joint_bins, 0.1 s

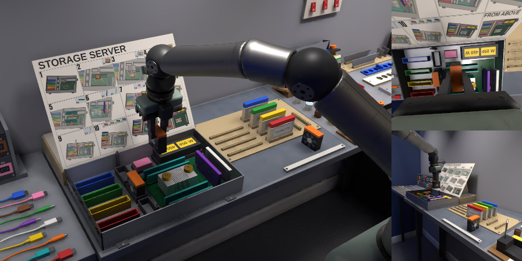R joints -48 48 -28 66 18 64 22, 611 351 155, 14 -1 -99, 1 -100 1, 24. Torso joints 533. Camera -227 790 825, 68 -46 -57, -53 -85 4

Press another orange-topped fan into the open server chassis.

131 141 130 104 129 138 135 1 128
